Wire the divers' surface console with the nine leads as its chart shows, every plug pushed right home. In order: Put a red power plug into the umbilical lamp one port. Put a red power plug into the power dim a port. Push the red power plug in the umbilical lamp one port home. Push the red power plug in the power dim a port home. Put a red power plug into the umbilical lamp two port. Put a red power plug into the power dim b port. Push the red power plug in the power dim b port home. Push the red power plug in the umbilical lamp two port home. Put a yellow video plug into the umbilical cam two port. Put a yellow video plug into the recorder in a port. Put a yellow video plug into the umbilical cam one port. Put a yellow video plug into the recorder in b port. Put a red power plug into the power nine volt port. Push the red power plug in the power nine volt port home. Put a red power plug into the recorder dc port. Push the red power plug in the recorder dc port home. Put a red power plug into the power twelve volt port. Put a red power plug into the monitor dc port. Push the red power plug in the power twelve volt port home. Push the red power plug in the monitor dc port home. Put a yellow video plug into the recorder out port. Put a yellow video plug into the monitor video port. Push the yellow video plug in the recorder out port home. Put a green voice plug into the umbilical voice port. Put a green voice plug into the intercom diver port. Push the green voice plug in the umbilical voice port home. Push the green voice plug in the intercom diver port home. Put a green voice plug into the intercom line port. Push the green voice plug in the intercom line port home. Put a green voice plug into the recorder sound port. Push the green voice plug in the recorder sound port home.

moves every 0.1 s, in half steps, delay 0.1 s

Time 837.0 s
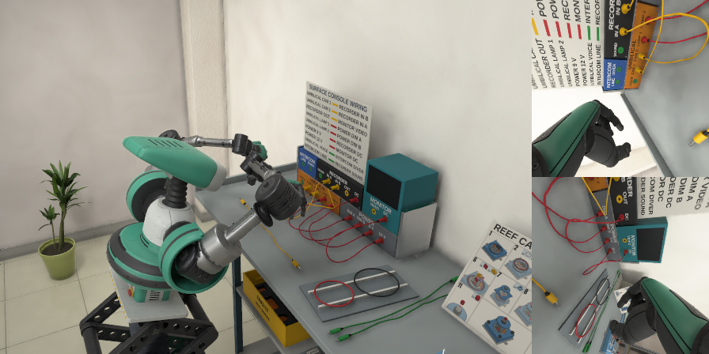C526 R525689574528569433592500539013t515527624i515567625m506543574r490540566l479538559e508642515 L487691681470568566409500459012t515472624i515434625m507457574r490460566l478461560e406670678

hold
R498518499e495494504 L493518498
R498542501e491492507 L489540497
R500556500e493494512 L484556496
R500562500e492494517 L484560496
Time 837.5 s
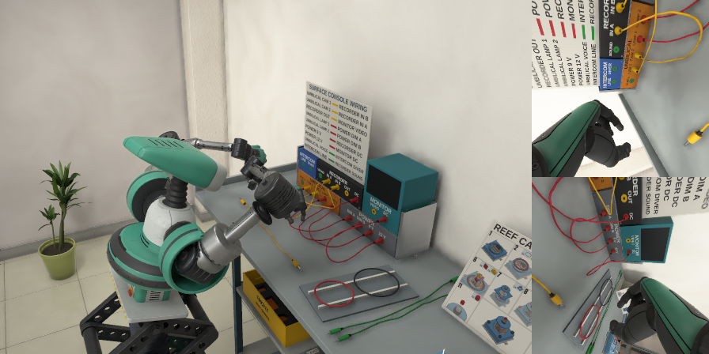C526 R525696574528568433592501539013t515527624i515567625m506543574r490540566l479538559e507641517 L485698680470568567409500459012t515472624i515434625m507457574r490460566l478461560e404673679

R498564501e497498519 L484560494
R498566499e506512521 L484564494
R498564499 L486562496
R500564500499498498500 L487562497500500500500
R500556500 L479554493
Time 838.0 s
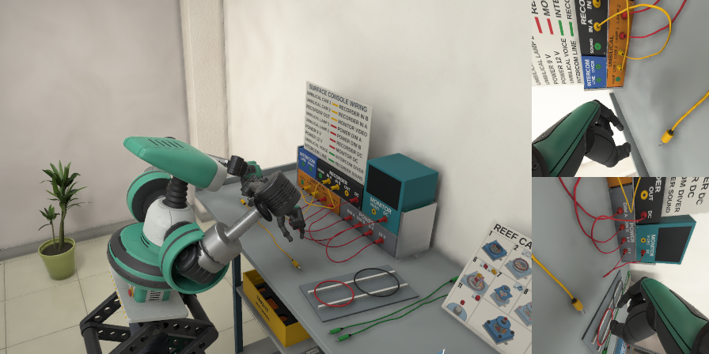C526 R524713574528568432592500539013t515527624i515567625m506543574r490540566l479538559e509644522 L481714679470568567409500459012t515472624i515434625m507457574r490460566l478461560e400679680

R498546499 L472546489
R498526501 L479526491
L491508496
R500500500
hold
hold
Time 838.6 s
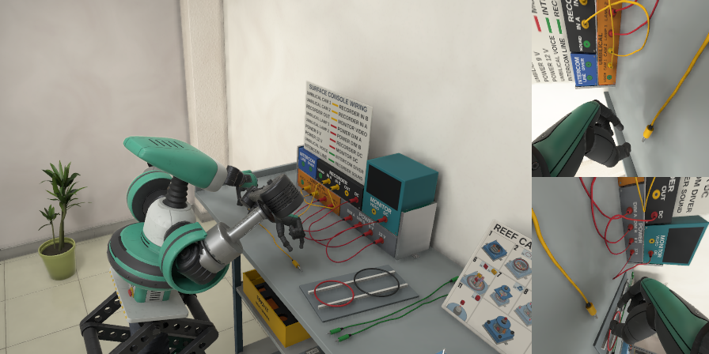C526 R524720574529568433592500539013t515527624i515567625m506543574r490540566l479538559e510646525 L477721678470568567409500459012t515472624i515434625m507457574r490460566l478461560e397682681

hold
R500498500
R501498502 L501500502
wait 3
R498516499t500502500i500498500l500501500 L500516500t500499500
R496534501500498500500t501507499i501493499m500500498r500500498l500501499e504508513 L499534498t500494499i500505499m500500499r500500499l501500499
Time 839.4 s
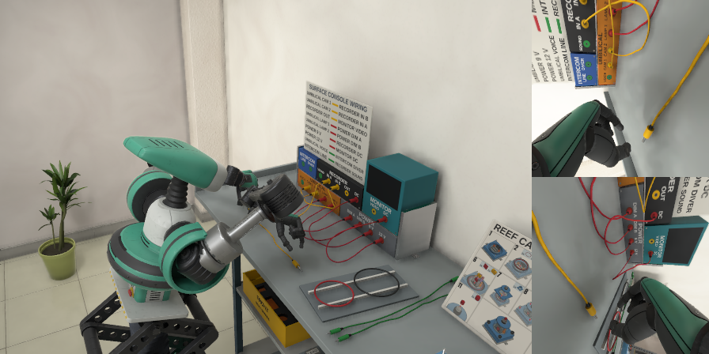C526 R524721574529568433592500539012t515527624i515566625m506543574r490540566l479539559e511647525 L477722678470568567409500459012t515472624i515434625m507457574r490460566l478461560e397682681

R494548502500496500500t500502500i500498500m500500499r499500500l500500501e504514522 L499548498t500499500i499500500m500500501r499500500l501500500
R494552502500496500500t500499500i500501500m500500501r500500501l500500501 L499554498t500496499i500504499m500499500r500500499l500500499
R496548501m500500501r500500501 L500548500t500502501i500499501m499499501r500500501l500500501
R500538500 L500538500
R500528500 L500528500
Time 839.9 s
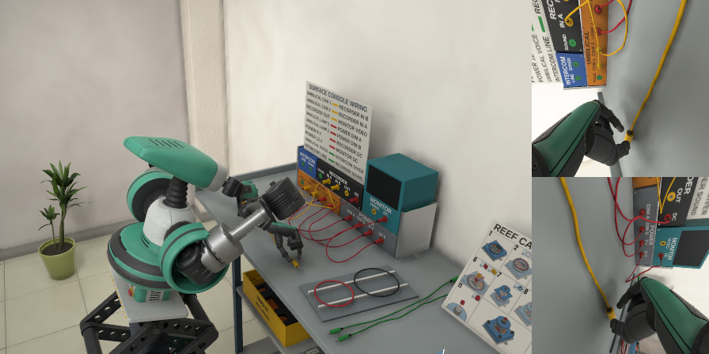C526 R523733574530568433591500541010t515529624i515565625m506543574r490540566l478539560e512652531 L477734678470568567409500459010t515470624i515435626m506456574r490460566l479461560e399685681

R500518500 L499520498t500501500e504498501
R500510500 Lr500500499
hold
Lt502501500
R500504500 L500510500
hold
R505498496t502499501 L500506500t503501500
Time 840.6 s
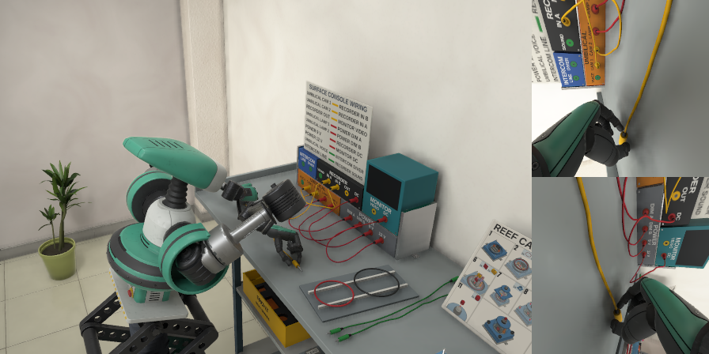C526 R523735574530568433591499541010t514529624i515565625m506543574r490540566l478539560e513653532 L477735677470568567409501459011t514471624i515434626m506456574r490460566l479461560e399685681

R509494493i500500501 L500504500i500501499
R507498494 Lt503501500
R503504497 L498504501498500501500
Rt500501500 Lt503499500
R500504500i500500499 Lt502492499i501507499m500501498r500500499l500500498
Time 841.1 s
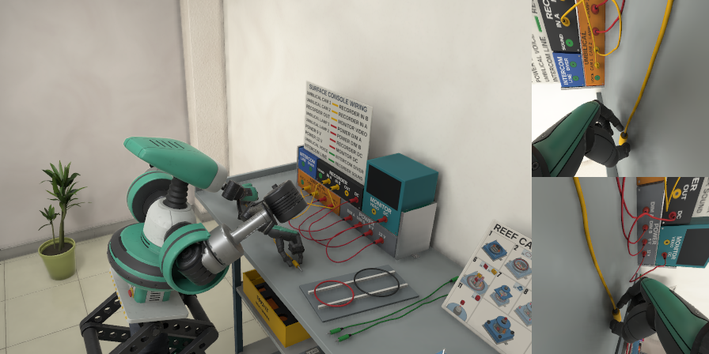C526 R524735573530568433591500541011t514528625i515565626m506543574r490540566l478539560e513653530 L477735678470568567409501459011t514471624i515435625m506456574r490460566l479461560e399685681

Rt501505499i501494499e497494503 Lt502486497i502513497m500500497r500500497
Rt501507500i501493500 Lt503484495i503515495m500500497l501500497
Ri501494500 Lt502487496i502514495m500500497r500500497
Rt501505500i501493500 Lm500500497r500500497l501500498
Rt500506499i501491499 Li502513496m500500497r500500497l500500498
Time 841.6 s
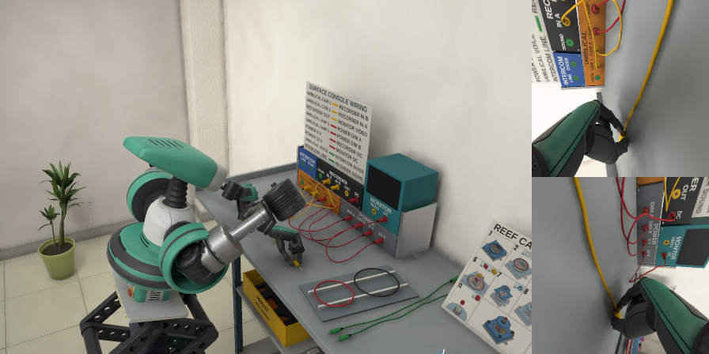C526 R524735574530568433591500541004t515534625i515562627m506543574r490540566l478539560e513652531 L477735678470568567409501459001t515464623i516439624m506456570r490460562l479460556e399685681

Rt500502500i501493499 Lm500500497r500500497l500500498
Rt501507497i502489496m500500499r500500499l501500499 Lm500500497r500500497l500500498
Rt502514495i503483494m500500497r500500497l501500497 Li503514495m500500497l500499498
Rt503518493i504479492
Rt502517494m500500497r500500497l501500497 Lm500500497r499499498l500499498
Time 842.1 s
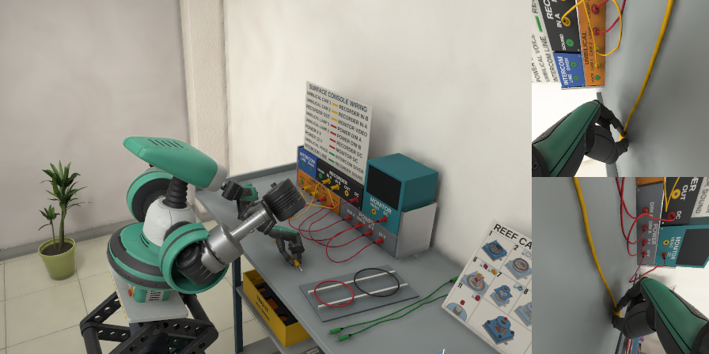C526 R524735574531568433591499541001t515536624i515561626m506544572r490540564l479539557e513652531 L477735678470568567409501459001t515464623i516440624m506456565r491460558l479460553e399685681

Rm500500497r500500497
Rm500500497r500500497l500500498
Rm500500497r500500497l500500498 Li502514495m500499499r500498499l500499499
R498504501 L502502499
R497494503t502517494i503478491m500500497r500501497l500501498 L515492500t502487496i502515495
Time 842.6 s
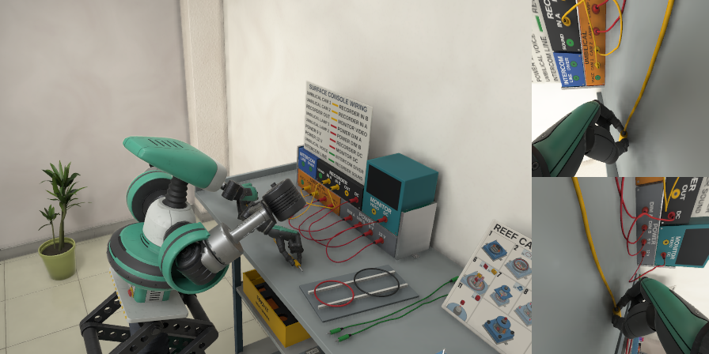C526 R524735574531568433591499541001t515537624i516561627m506544567r490540560l479539554e513652531 L477735678470568567409501459002t515464623i516440624m506455562r490458556l478458551e399685681

R496478507501498502500 L528478503
R495456512500496500500t502515495i503481493m500500497l500501498 L529456498500502500500t502489496i502513496r500499500
R491440513500492500500t501510497i502487496m500500497r499501498 L523438493500506500500t501494498i501507498
R490434507500480500500t501509498i502489497m500501498l500501499 L521424494500518500500t501496499i501505499
R494432502500470500500r500501499l500501499 L522418498500528500500
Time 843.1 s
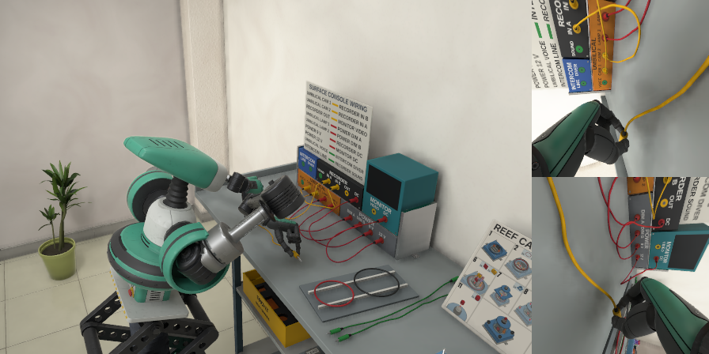C526 R523723576535568436588500548002t515535625i515560626m507544563r490542556l478541552e510647526 L484723677474568568407500464003t515465623i516440625m506455562r490457556l478458551e402681681

R502438499500464500500r500502499e486466435 L525424493500534500500t501494498i501506498
R508444500500462500500t502510497 L529434484500536500500t501492497i501508497
R519450503498462501500 L536450467500536500500t501490497i501510497
R531454508498462501500e516518425 L541462453500536500500t501488496i501512496e510480497
R541462511500462500500t501511496e527536426 L545468448500536500500t500491497i501510497
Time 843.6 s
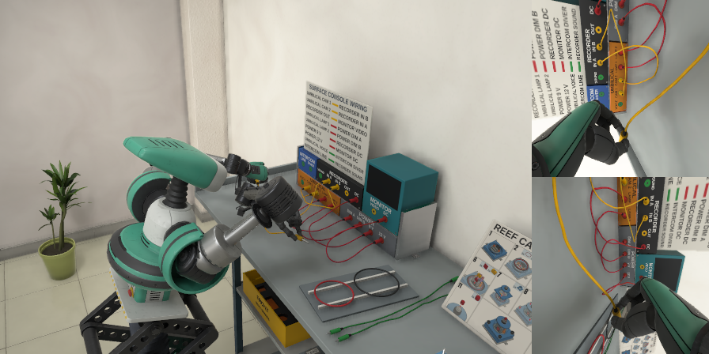C526 R527708578555568451566500575002t515535625i516560626m507545563r490543556l478542551e510643508 L494708671497568573400500496002t515465623i516440625m506455562r490457556l478458551e399677680

R546468514500462500500t501513496i502487496e528546430 L550468448500536500500t500493498i501508497
R548468516500462500500t501515495i502485494e517540435 L553470452500536500500t501495499i501506498
R549470517500462500500t502516494i503483493e507532438 L555472453499536498500t501493498i501508497
R549470517500462500500t502518494i503481493e501526444 L562474453499536498500t501490497i501510497
R551474517500462500500t503520493i504480493e500528450 L564480455500536500500t501488496i502511496
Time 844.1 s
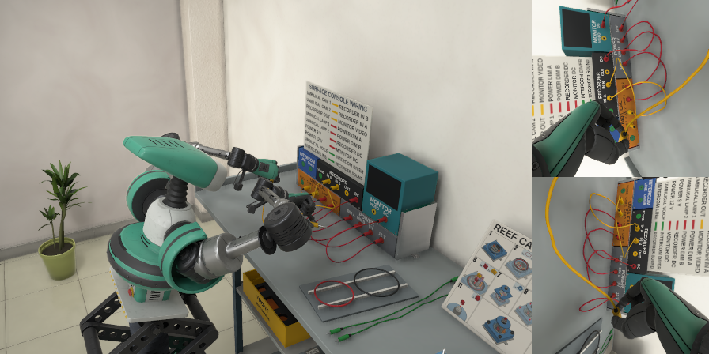C526 R540700583569567473537500593002t515535624i516559626m507545563r490543556l478542551e513653491 L509700658520568570404500528003t515466623i516441624m506455562r490457556l478458551e407672679

R553480518500462500500e500528456 L567486456500536500500t501486496i502513496
R554486520500462500500i502480492e502528462 L569490456499536498500t502485495i503514495
R554490520500462500500i499479491e502526470 L569494456499536498500
R555492520502460499500 L571496457500536500500t502484495i502516494
R555502520500460500500 L573502457500536500500
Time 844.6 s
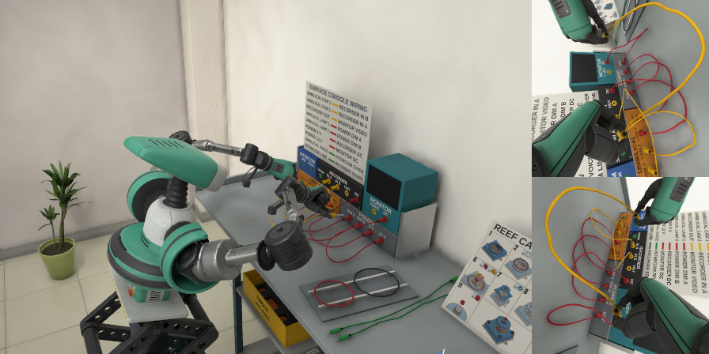C526 R554696589574567498503500600001t514536624i515559626m507545563r490543556l478542551e514659482 L528697645542568560418500557002t515465623i516440625m506455562r490457556l478458551e418670677

R558506521500462500500t505519493i504480492 L575504456499536498500
R558506521500462500500 L575508458499536498500
R558506521500460500500 L574510460500536500500
R556514522500460500500 L573514471500536500500
R554522520502462499500 L568522485500536500500
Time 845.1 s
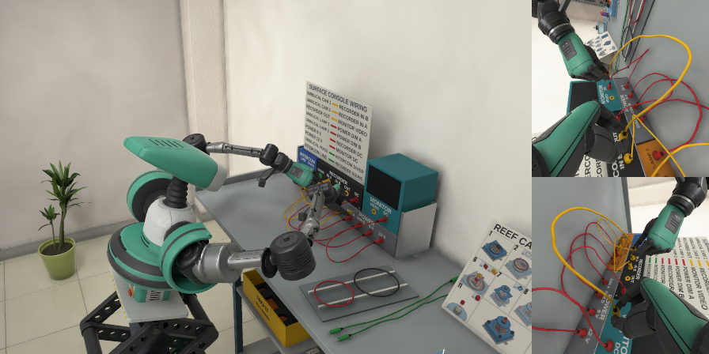C526 R570698596570568523468500595002t516535625i518559626m507545563r490543556l478542551e518667484 L549699634559568544441499581002t515465624i516440625m506455562r490457556l478458551e433672672

R550526521502466499500 L560530506499530498500
R545526520501470498500 L552530521498522499500e528530490
R537520521499480498500 L540522524500512500500e526520489
R530510517e511510530 L530510518500506500500e521510488
R515502510t502517494i500483493e505500517 L515502508t502487496i502513496e510506493
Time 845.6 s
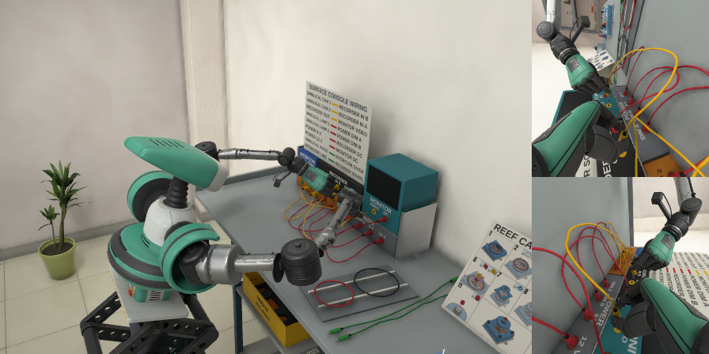C526 R581704602564567538449500586002t516535625i518559626m507545563r490543556l478542551e523675492 L562705637565568532456500590002t515465624i516440625m506455562r490457556l478458551e442678668

Rt502511497i499488496m500500499e502500506 Lt501493498i501508498
Rt502510497i500491497 Lt501495498i501506498
L498500501i501507498
Lt501494498
Rt500510497
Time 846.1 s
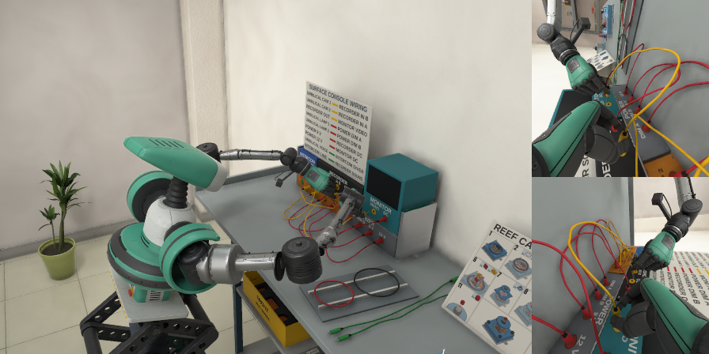C526 R582704602564567538449500586002t517535625i515560626m507545562r490543556l478542551e523675493 L562705637566568532456500590003t515466624i516440625m506455562r490457556l478458551e442679668

R500500500 L500500500
R505502503 L505500503499498502500
R508502506501500502500 L507502504498496507500
R508504506499500504500 L509502504496496509500
R507504504 L507502504498498507500
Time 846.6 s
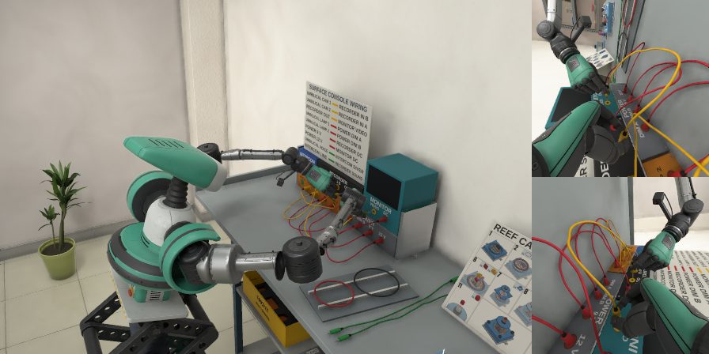C526 R583704603563568537449500586002t517535625i515560626m507545562r490543556l478542551e524676495 L564706638562571532454500589003t515466624i516440625m506455562r490457556l478458551e444679667

R503500503
hold
hold
hold
R502498499500498500500 L504498499498498501500
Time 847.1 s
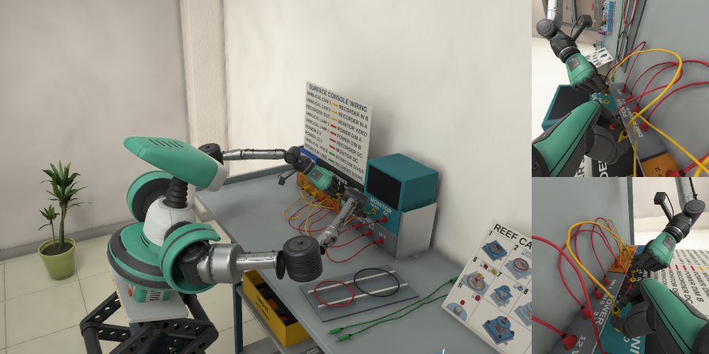C526 R584705603563568537449500586002t517535625i515560626m507545562r490543556l478542551e524676496 L564706638561572532454499589003t515466624i516440625m506455562r490457556l478458551e445679666

R502498501498496501500 L508498500
R505500503 L511498501
R507500504t499510497i502489497m500500501 L509498504
R512500505 L508498508
R512500505 L508500508
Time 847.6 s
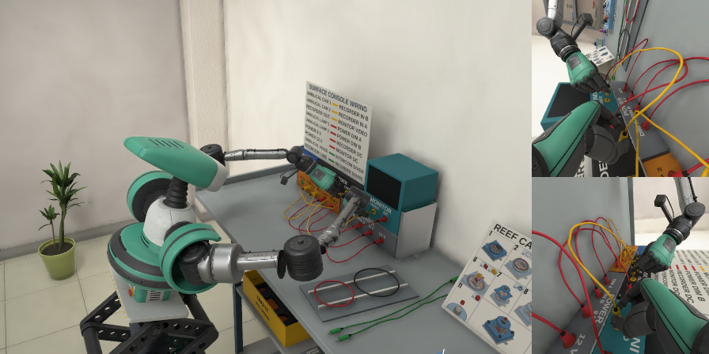C526 R586704604562569538448500585002t516535625i516560626m507545563r490543556l478542551e524677498 L567706639561573532453500588003t515466624i516440625m506455562r490457556l478458551e447679665

R511500503 L508500508
R509498504 L508500506
L505500505
Rt500511496i501487495 Lt500493498i501507498
Rt501513496i502485495 L503500503t500491497i501509497
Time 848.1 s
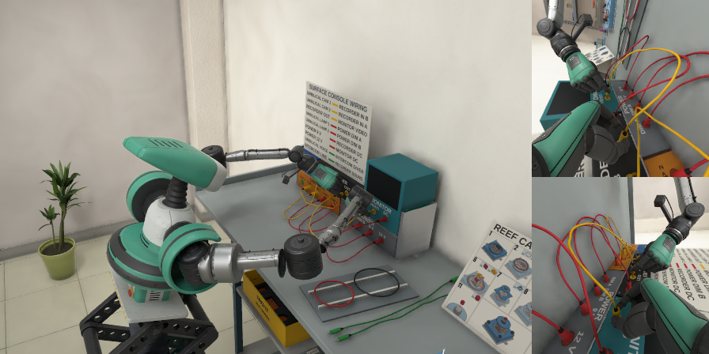C526 R587704605562569538448500585002t515535625i516560626m507545563r490543556l478542551e525677500 L568706640561573532453500588003t515466624i516440625m506455562r490457556l478458551e448680664

Rt501515495i503484494 Lt501489496i502511496
R504500501t501520492i503480492 L503500503t501485495i503515495m500500501
R509500504501502498500t502529487i505472486r500500501e499492504 L508500506500498500500t502476491i504523490
R515502508501504498500t503530487i506470486 L513500509t502474489i504525488
R519500509501504498500 L518500512t502474489i503526488
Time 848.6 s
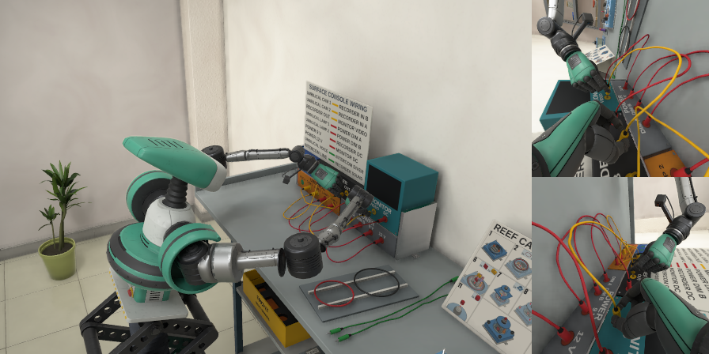C526 R588704606563568537449500586001t516536624i516559626m507545563r490543556l478542551e525676501 L569706641560573532452500588001t516464623i518441625m506455563r490457556l478458551e449680663

R522502510503506497500t502529487r500500499 L522504512
R522502510 L523502514499498498500
R526502509501504498500 L521502517
R530504512 L526504520
R532506512 L527508522502498499500
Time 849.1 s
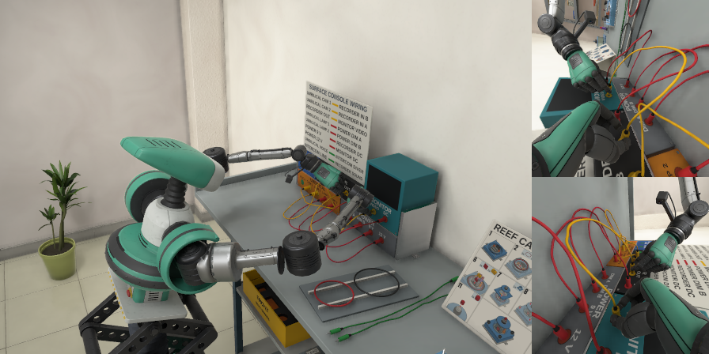C526 R590704607565567537451500587001t519536624i516559626m507545563r490543556l478542551e525677503 L571705642561573532452501588001t520464623i516442624m506455563r490457556l478458551e452681660

R528506511 L524508520t499474488m500500499
L516514512t501480491i504520491
Lt503483492
Li504519490
Lt502488495i503514493m500500501
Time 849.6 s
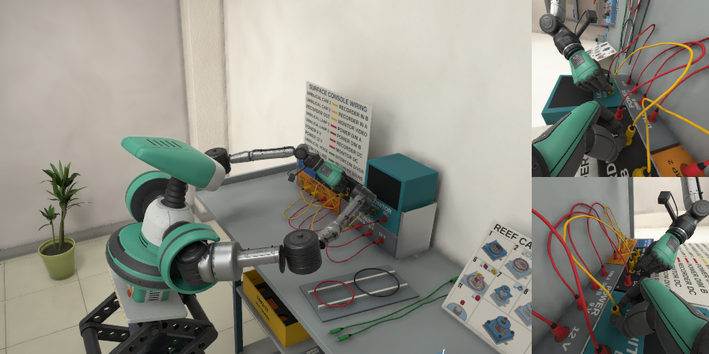C526 R592704608565567537451500587001t519536624i516559626m507545563r490543556l478542551e525677505 L574704643561572533452501588000t515457621i517447623m506455562r490457556l478458551e454680659

Rt499522491i504477490 Lt501491497i502511495r500500501l500500501
R513504503t499508498i501492498 L507514509t501497499i501506498m500501503r500501502l501501502
R509502502t500499500i499500500 L504510505t500507502i499495501m500503505r500502506l501501503
R506502500i499501500 L503506503t500515503i498488502m500501510r500502508l500501504
R502500501t499498500i499501500 L501502502t500516503i498487502l501502506
R496498499t500498500i500501500 L498496499t500512502i498489502m500498504r500500504l500502505
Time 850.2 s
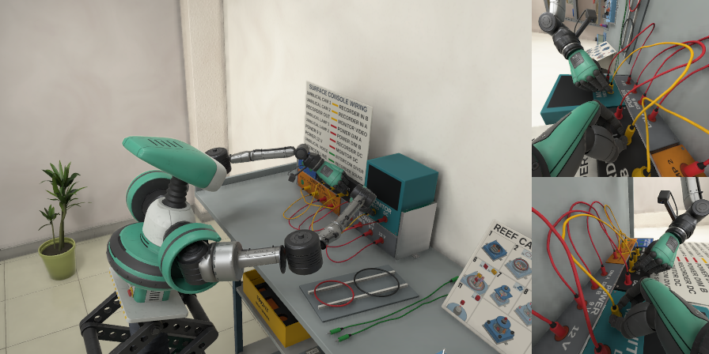C526 R593704608565567536451500587004t520534625i516562626m507545563r490543556l478542551e525677504 L574705643561572533452500588004t515467624i516438625m506457571r490460563l478460555e453680659

R493496498t499495500i499505499m500500502r500499501l500499501 L495490495t500504501i499497501m500500502r500500502
Rt497493500i499506499m500499505r500499502 L489492491m500500501l500500501
Rt497495500i500504499m500499504r500498506l500499504 L483498490t500499500e483490513
Rt497498500i500501500m500498505r500499504 L480500489499502498500i500501499
Rm500498504l501499506 L478500490501502498500
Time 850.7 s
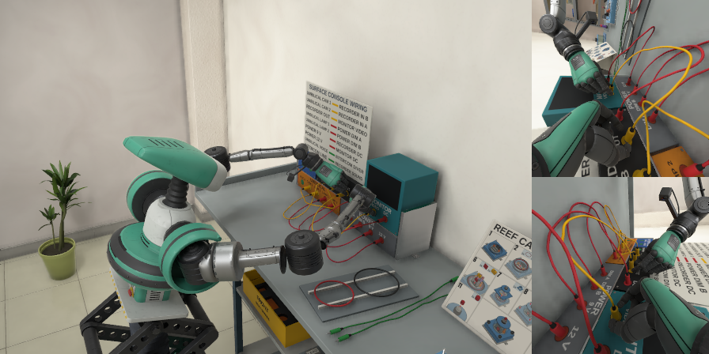C526 R592704608565567536451500587013t517527625i515567625m507544568r490541560l478540554e525677504 L571704642561572533452500588014t515473625i515433626m506457574r490460566l479461559e450679662

Rm500499504r500498503 L478502488
Rr500498503l501499504 L480506489
Rr500499503 L488512493
Rm499501502 L496516499
Rr500501501 L500512500
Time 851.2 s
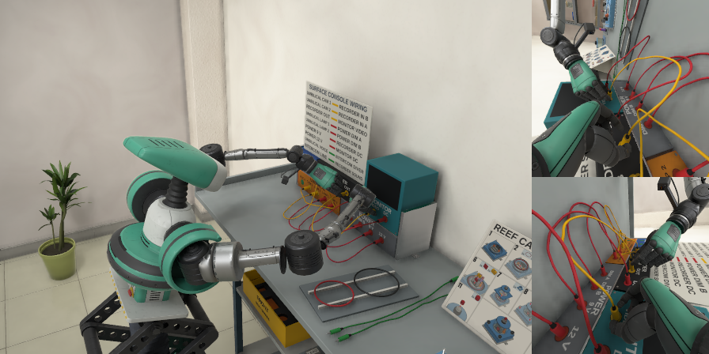C526 R592704608565567536451500587012t516527625i515567626m507542572r490539564l479539559e525677504 L567705639562571533452500588013t515473625i515434625m506456574r490460566l479461559e447679665

Rr500501501
Rm500501501r500501501
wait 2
L498500501
L498500499t500496499i500502500
L498500499t500494500i500504501
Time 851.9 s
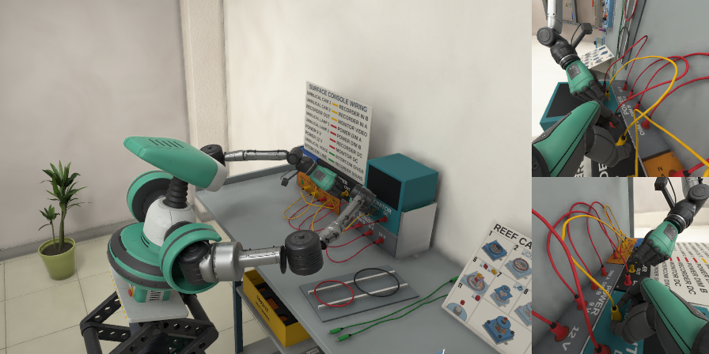C526 R592704608565567536451500587013t516527625i515567626m506543574r490540566l479539560e525677504 L567707639562571533452500588012t515472625i515434625m506456574r490460566l479461559e447679665

hold
Lt500496500i501505500
Lt500495500i501507500
Lt500495500i501507500
Lt500495500i501507500
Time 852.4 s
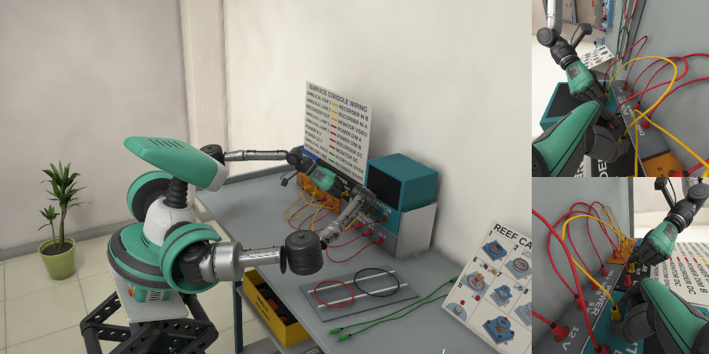C526 R592704608565567536451500587013t516527625i515567626m506543574r490540566l479539560e525677504 L567707639562571533452500588000t515464625i516442626m506456574r490460566l479461559e447679665

Lt500495500i501507499
Lt500496498
Lt501494497i501506497m500500497r500500497l500499498
L501500502t500491497i501509497l501500497
L505498505m500500497r500500497l501500497
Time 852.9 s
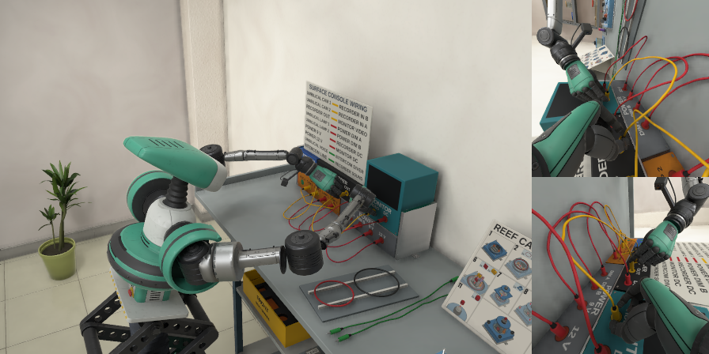C526 R592704608565567536451500587013t516527625i515567626m506543574r490540566l479539560e525677504 L567707639562571533452500588000t515463624i516445626m506456572r490460564l479460558e447679665

L512496507m500500497r500500497l500500498
L518496512t500491498i501510497m500500497r500500497l500499498
L522498519501500498500t500489497i502510497m500500497r500500497l500499498
L525502524t499488496i502511496m500500497r500500497l500499498
R503504503500500500500 L525502522t499486496i502512496m500500497l500499498
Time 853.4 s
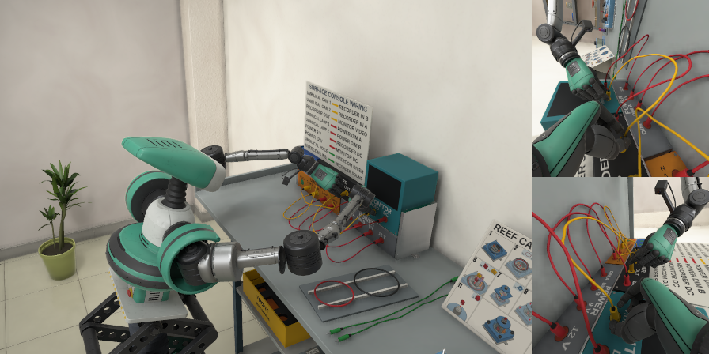C526 R591704607565566536451500587013t516527625i515567626m506543574r490540566l479539560e525677504 L569706640562571533453500588000t517463625i517446626m506456567r490460560l479460554e449680663

L517500516t499485495i502513495m500500497r500499498l500499498
Li502514495m500500497l500499498
Lm500499498r499499498
hold
L513502515
L510502512t497491497i500508497m500500502r500500501l501501501
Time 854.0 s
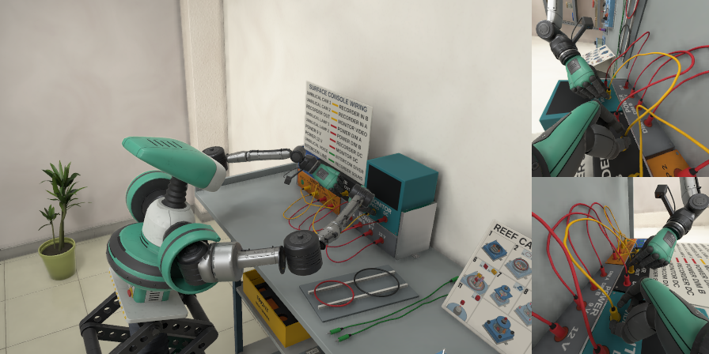C526 R591703607565566536451500587013t516527625i515567626m506543574r490540566l479539560e525677503 L570706641562572533453500588000t519463625i518447626m506455563r490459557l478458551e450680662

L507502510t497501499i499497499m500501507r500501504l501502505
L506500507t497509499i498488499m500501509r500501507l500501505
L503500503t496510499i497487499m500500506r500501506l500501503
L500498500t496510500i497487500m500500505r500500504l500500502
R498496499 L496498495t498504500i498495500m500500502l500500502e496492501
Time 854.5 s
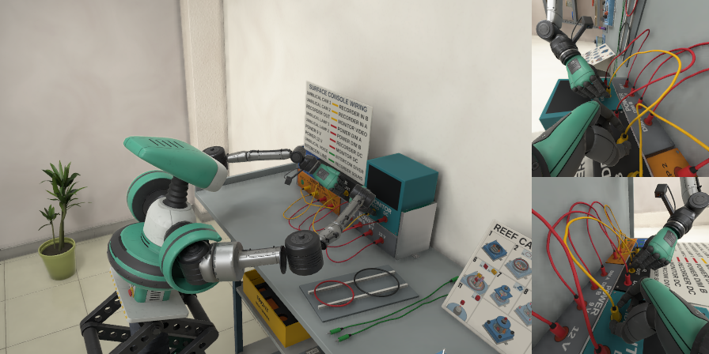C526 R592704608565566536451500587013t516527625i515567626m506543574r490540566l479539560e525677503 L571706641562571533453500588013t515473624i515433625m507456573r490460564l478460557e450680663

R488478493 L495494495t500500501i499500500r500500502
R478462488500504500500 L493492496t501499500i500502500
R464458483500518500500 L493490496l501500501
R455466480500530500500e475438457 L495488497e498494501
R452470478500534500500e471430464 L493486496
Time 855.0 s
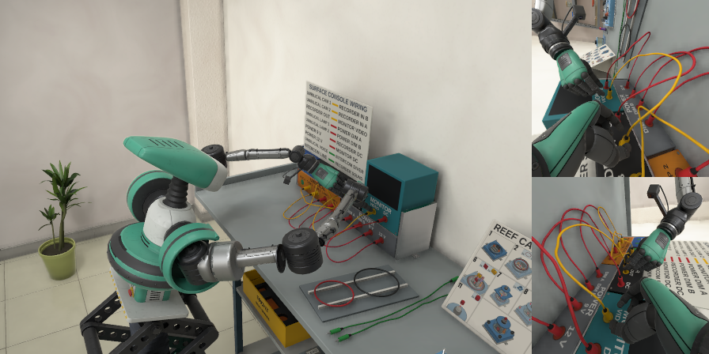C526 R585697604569566529462500592013t516527625i515567626m506543574r490540566l479539560e522669497 L569704640562571533453500588013t515473624i515433625m507456574r490460566l479460559e449678663

R454476478501536502500e468432474 L490484494l500501501
R456480477501538502500e469442480 L488482495
R457484475502538501500e475456484 L488482495
R461486472502538501500e482476482 L485482492499498498500
R462490469502538501500e487486485 L482484488
